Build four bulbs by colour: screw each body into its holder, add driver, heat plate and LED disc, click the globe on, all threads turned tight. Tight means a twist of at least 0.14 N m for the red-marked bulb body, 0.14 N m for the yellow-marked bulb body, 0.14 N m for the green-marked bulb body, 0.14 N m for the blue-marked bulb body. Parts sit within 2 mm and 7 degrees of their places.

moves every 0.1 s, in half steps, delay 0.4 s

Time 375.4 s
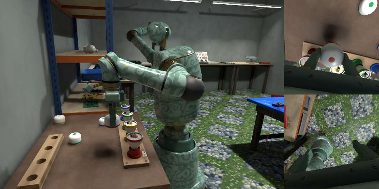C516 R536520669500600500565500576110e481482627 L479571403501600500477500597057e549538401

hold
hold
hold
hold
L521502503
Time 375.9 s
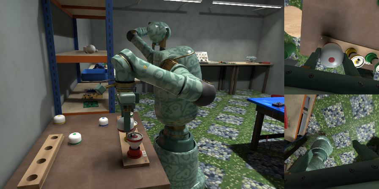C516 R536520669500600500565500576110e481482627 L490569392501600500477500597057e556539402

L538508508e539504509
L538514508e543502511
L528518505e533498509
L514522504e522502508
L504522502e511504504
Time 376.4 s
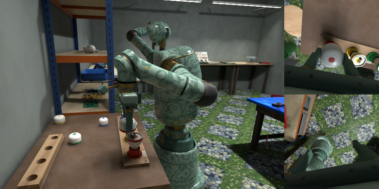C516 R536520669500600500565500576110e480482626 L493570393501600500477501597057e560540403

L501518502e507502502
L502512499e507498502
L502508499
L502506499
L502508499
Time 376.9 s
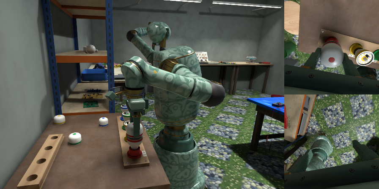C516 R536520669500600500565500576110e481482627 L497576394501600500477501597057e565540404

L502512499
L502518499500500500500
L502522499
L500524497
L500526497
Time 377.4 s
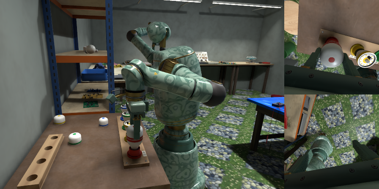C516 R536520669500600500565500576110e481482626 L497577394501600499477501597057e566540405

L502528496
hold
hold
L503518497
L502510499
L502502499
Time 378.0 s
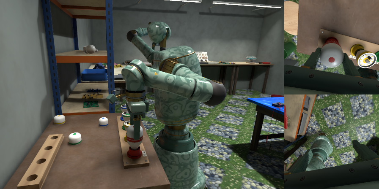C516 R536520670500600500565500576110e480482627 L497577394501600499477501597057e566540405

L502496499
L502494499
hold
hold
L502496499500500500513
hold
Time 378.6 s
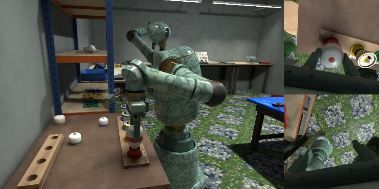C516 R536520669500600500565500576110e481482627 L497577394501600500477501597057e566540405

L502486499
L500474500e492494496
L500464500
L497460503
L479468515
L456480532
